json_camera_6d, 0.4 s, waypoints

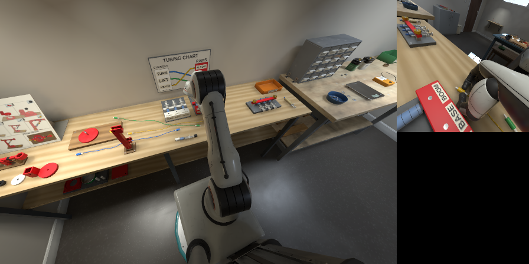R 122 -112 1003, 21 39 90, 74 54 -41, 0, tips 25 50 152, 26 80 154, 9 62 102, -14 57 91, -30 56 82. Base. Camera 1589, 0 -59 -81
{"arm": {"position": [0.122, -0.112, 1.003], "rotation": [0.641, -0.748, 0.170, 0.737, 0.538, -0.410], "gripper": 0.000, "thumb": [0.025, 0.050, 0.152], "index": [0.026, 0.080, 0.154], "middle": [0.009, 0.062, 0.102], "ring": [-0.014, 0.057, 0.091], "little": [-0.030, 0.056, 0.082]}, "base": [0.000, 0.000, 0.000]}

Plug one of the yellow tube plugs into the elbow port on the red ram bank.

{"arm": {"position": [0.122, -0.111, 1.004], "rotation": [0.641, -0.748, 0.171, 0.737, 0.537, -0.410], "gripper": 0.000, "thumb": [0.025, 0.054, 0.151], "index": [0.026, 0.076, 0.154], "middle": [0.009, 0.062, 0.095], "ring": [-0.014, 0.057, 0.085], "little": [-0.029, 0.057, 0.078]}, "base": [0.000, 0.000, 0.000]}
